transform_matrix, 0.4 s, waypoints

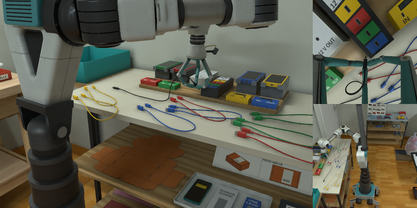R 590 -184 29, 0 0 -100, -95 -30 0, 8, tips 0 -10 166, 10 7 167, -7 4 166. Base. Camera -412 -649 403, 78 51 -36, 55 -84 0
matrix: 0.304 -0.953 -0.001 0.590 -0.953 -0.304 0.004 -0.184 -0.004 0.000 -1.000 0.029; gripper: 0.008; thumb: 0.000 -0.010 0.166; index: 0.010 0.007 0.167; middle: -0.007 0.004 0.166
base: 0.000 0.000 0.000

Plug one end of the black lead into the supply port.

matrix: 0.496 -0.868 0.003 0.595 -0.868 -0.496 0.004 -0.196 -0.001 -0.005 -1.000 0.022; gripper: 0.000; thumb: 0.000 -0.008 0.165; index: 0.007 0.003 0.165; middle: -0.007 0.004 0.165
